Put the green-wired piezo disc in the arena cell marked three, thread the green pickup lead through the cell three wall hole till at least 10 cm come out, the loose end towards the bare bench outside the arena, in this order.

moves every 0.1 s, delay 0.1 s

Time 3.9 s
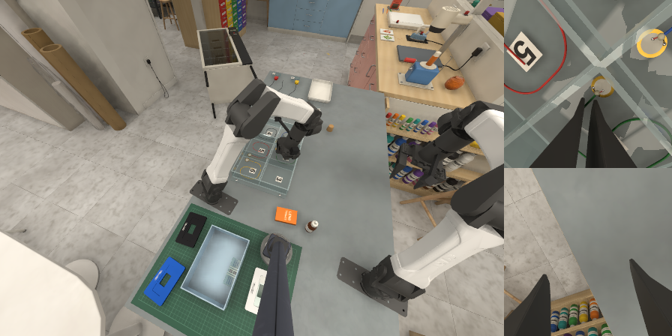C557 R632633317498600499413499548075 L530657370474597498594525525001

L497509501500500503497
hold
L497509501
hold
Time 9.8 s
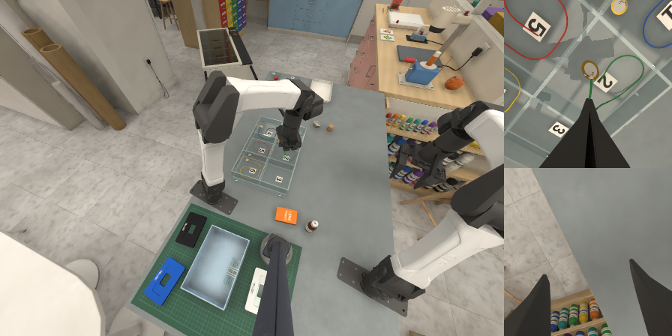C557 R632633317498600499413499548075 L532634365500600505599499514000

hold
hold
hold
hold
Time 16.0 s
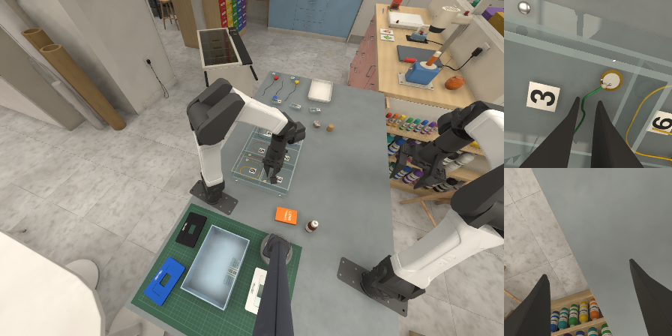C557 R632633317498600499413499548075 L520658337496600501404496528017

L503460501500501499500
L506452508501506499500
L511460516502514499500
L513476526502528500500
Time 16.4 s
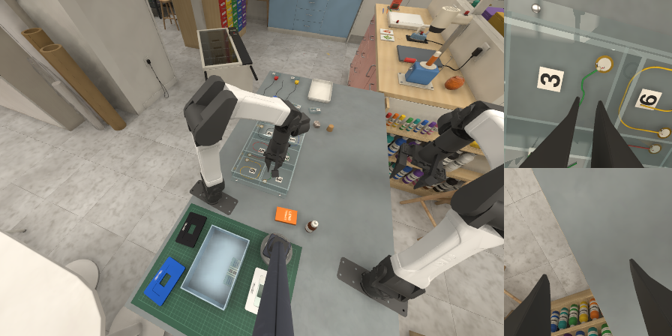C557 R632633317498600499412499548075 L521644339495600502407495536017

L516490534501540502500
L517499539500547504500
L518500541500549504500
L518500543501549504500
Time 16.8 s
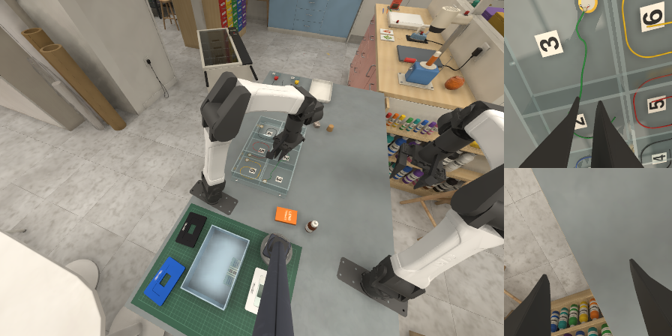C557 R632633317498600499413499548075 L528641353495600505443493582017

L518500544501549503500
L518502542501549503500
L516508538502545503500
L508524526501531503500
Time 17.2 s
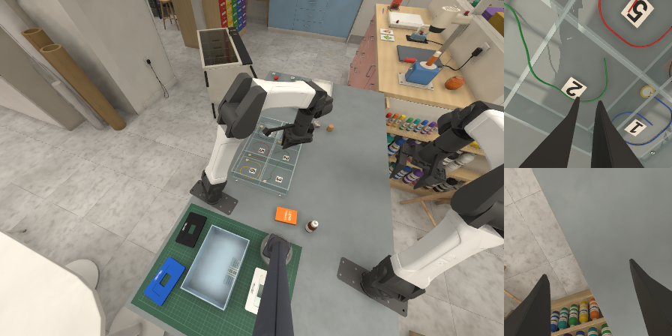C557 R632633317498600499413499548075 L535642368498600510505490599017

L501538513500514503500
L496538505499503503500
L496529503
L497517503
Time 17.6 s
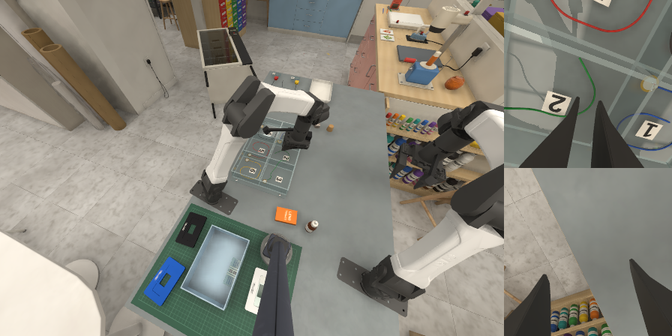C557 R632633317498600499413499548075 L536653371498600510517491598017

hold
hold
hold
L501505500500505500496
L505503498500510498500
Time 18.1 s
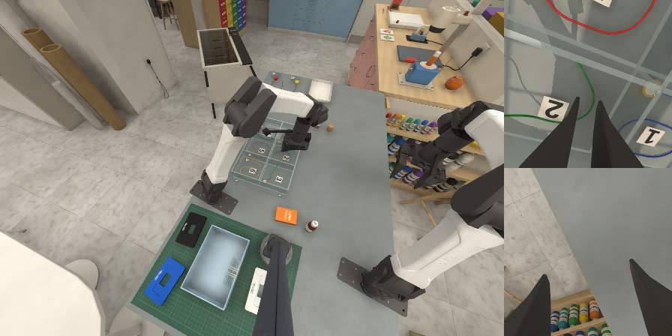C557 R632633317498600499413499548075 L537654371498600510519491598013

L506503499500512497500
L507501500500512497500
L507497500501508497500
hold
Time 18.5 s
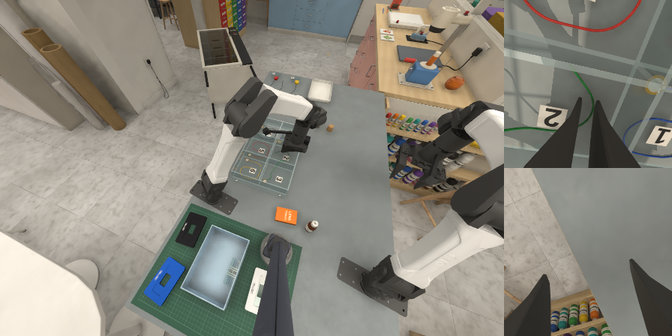C557 R632633317498600499413499548075 L537656371500600509532491594013

hold
L503496499
hold
L503498500501501498500
L503499502
L502499505502500498500
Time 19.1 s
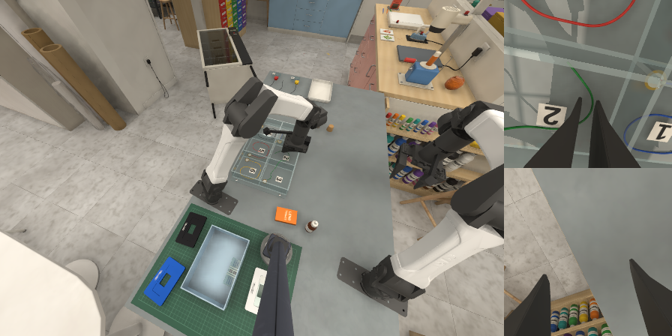C557 R632633317498600499413499548075 L538656372501599510532490594013

L501500507502499499500
L498507506501499501500
L496514504500499502500
L497514503
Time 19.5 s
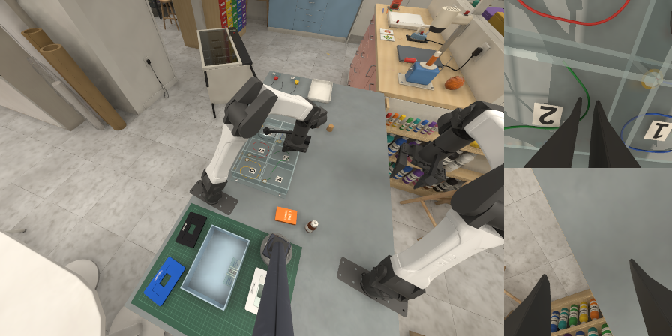C557 R632633317498600499413499548075 L538657373501599511531489595013

L496511502500500502500
L496511502
hold
L496511502500500502497
L496511502500500502496
hold
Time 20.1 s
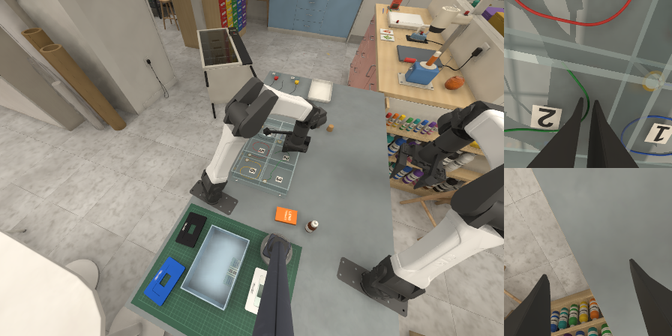C557 R632633317498600499413499548075 L538657373501599510531490595008

L497511503501500502497
hold
L497511503500500502497
L496511503500500502500
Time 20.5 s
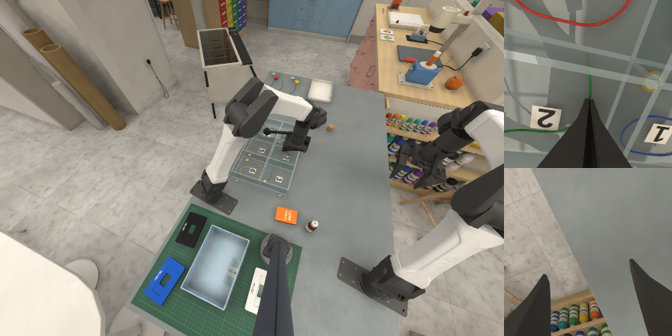C557 R632633317498600499413499548075 L538657373501599511531490595000

hold
hold
L497511502
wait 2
L497510502500500502512
hold
L496511501
